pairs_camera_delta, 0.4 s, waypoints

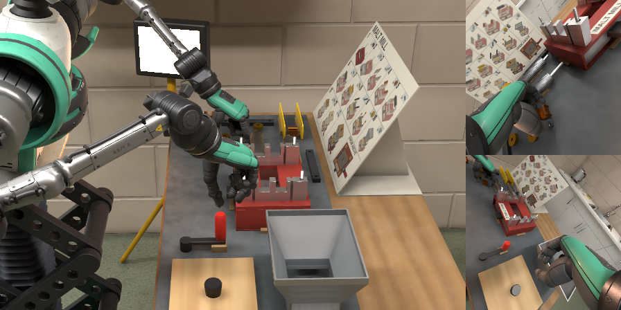R -9 71 1218, -1 87 49, 80 -29 52, 18, tips 15 31 124, 23 63 125, 6 64 125, -10 40 66, -21 39 60. L -3 -26 1740, -1 87 48, -97 -12 20, 24, tips 15 -19 125, 15 -73 125, 7 -44 74, -10 -40 66, -22 -40 59. Base. Camera 858, 0 -87 -49

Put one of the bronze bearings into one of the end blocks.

R: position x=+0 y=+0 z=-1 grip=+1 thumb thumb_x=+0 thumb_y=+1 thumb_z=+0 middle middle_x=+1 middle_y=+0 middle_z=+0 ring ring_x=+0 ring_y=+0 ring_z=-1 little little_x=-1 little_y=+0 little_z=+0 | L: position x=-1 y=+0 z=-1 grip=-8 thumb thumb_x=+0 thumb_y=-6 thumb_z=-1 index index_x=-1 index_y=+4 index_z=+0 middle middle_x=+0 middle_y=+0 middle_z=-1 ring ring_x=+0 ring_y=+0 ring_z=+0 little little_x=+0 little_y=+0 little_z=-1 | base forward=+0 left=+0 turn_left=+0.0
